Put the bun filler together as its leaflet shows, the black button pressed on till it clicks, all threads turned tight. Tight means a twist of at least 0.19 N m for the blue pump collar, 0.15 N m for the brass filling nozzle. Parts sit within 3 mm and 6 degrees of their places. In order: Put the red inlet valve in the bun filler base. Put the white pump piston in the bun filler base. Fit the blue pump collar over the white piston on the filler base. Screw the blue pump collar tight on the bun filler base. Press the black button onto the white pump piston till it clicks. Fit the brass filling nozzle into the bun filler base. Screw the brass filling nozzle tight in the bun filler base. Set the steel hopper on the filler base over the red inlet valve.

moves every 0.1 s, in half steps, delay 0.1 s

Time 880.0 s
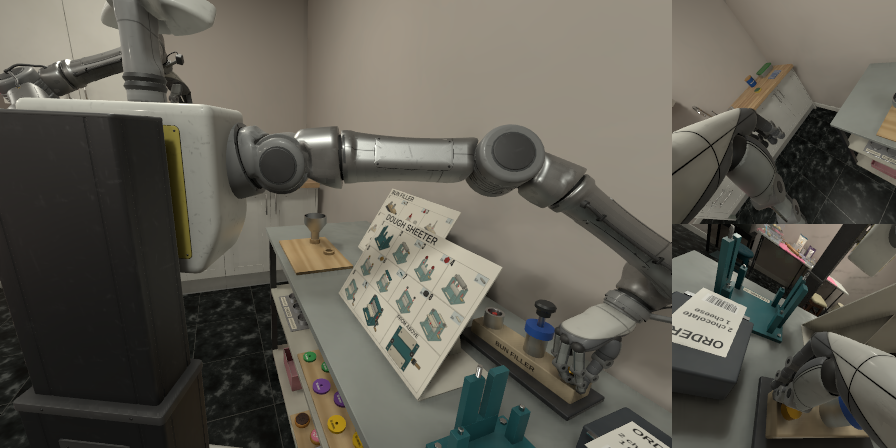C517 R617601360503600497400503498000t518546634i527556636m507555635r489546567e571505380 L365487531500600500492500400104t509510633i525388635m507387635r489387631e291477469

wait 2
Rt500501499i499500499m500502500
Rt499492500i501508501m500509501r500498502
Rt497484500i500515500m500516501r500498504
R500498498t497483501i500515500m500516501
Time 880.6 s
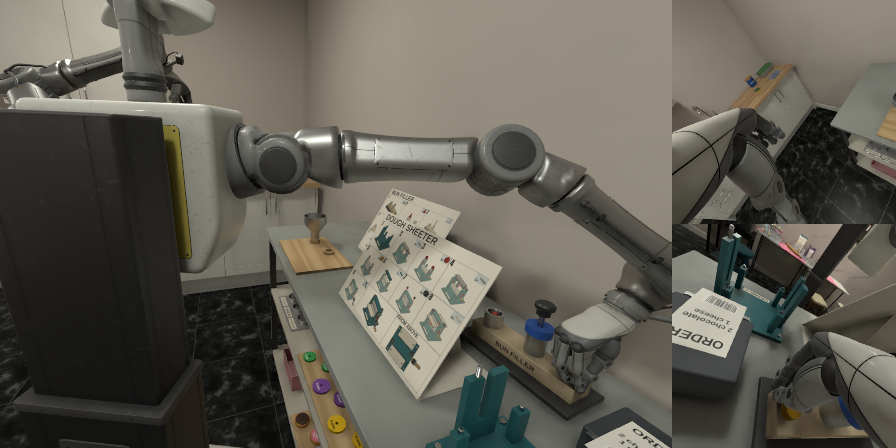C517 R616601360503600497400503498000t518545634i526557636m507558635r489546567e571505380 L365487531500600500492500400104t509510633i525388635m507387635r489387631e291477469

Rt498488500i499511499m500510500r501498504
Rt499495500r501498504
hold
Rr500497504
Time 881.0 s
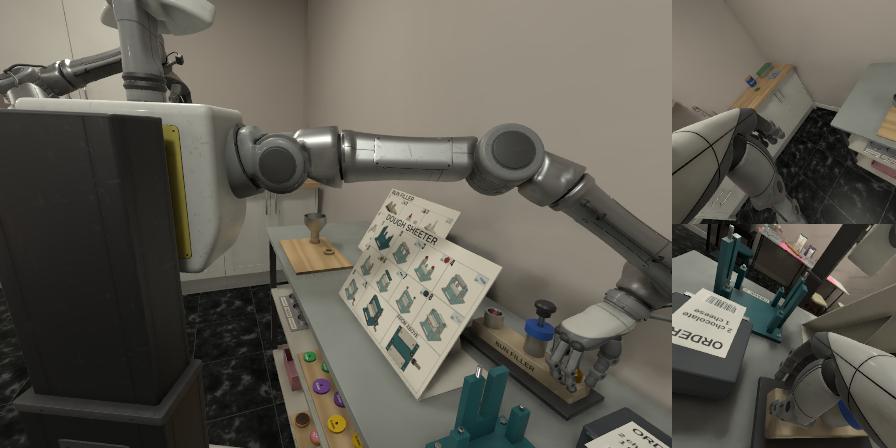C517 R617601360503600498400503498028t515528634i526573635m507573635r489545569e571504380 L365487531500600500492500400104t509510633i525388635m507387635r489387631e291477469

Rr500498503
Rr500498503
Rr500497503
hold
Rr501497504
R503492495503502505500t500498500i500502500m500502500
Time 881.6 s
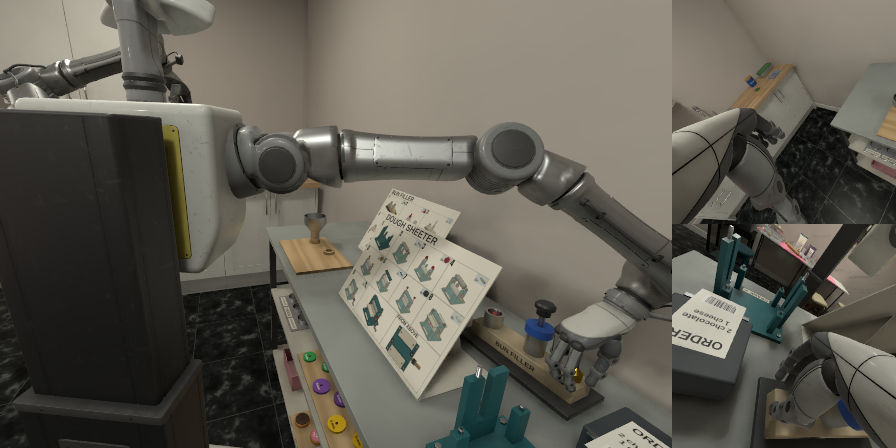C517 R616601360504600498400504498029t515528634i526573635m507573635r489544571e571504380 L365487531500600500492500400104t509510633i525388635m507387635r489387631e291477469

R506476491505502507500
R509450490m500502500
R506420491r501496499
R497416497502498502500r500498497
